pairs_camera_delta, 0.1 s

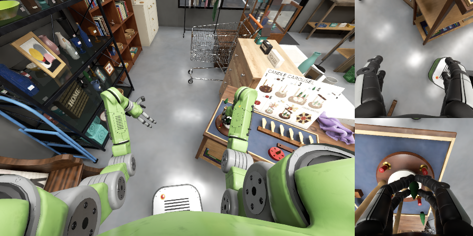R 331 21 772, 5 49 87, -91 -34 24, 0, tips 18 -5 146, 18 8 146, -18 14 146, -18 -15 146. L -193 -12 751, 40 32 86, 56 66 -50, 126, tips 18 74 147, 18 -74 147, -18 -74 147, -18 74 147. Base. Camera 737, 0 -57 -82

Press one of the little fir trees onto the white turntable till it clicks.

R: position x=+0 y=+1 z=+2 thumb thumb_x=+0 thumb_y=+2 thumb_z=-1 index index_x=+0 index_y=-3 index_z=-1 middle middle_x=+0 middle_y=-3 middle_z=-1 ring ring_x=+0 ring_y=+3 ring_z=-1 | L: position x=+0 y=+0 z=+0 rotation rx=+0.1 ry=+0.0 rz=+0.0 | base forward=+0 left=+0 turn_left=+0.0
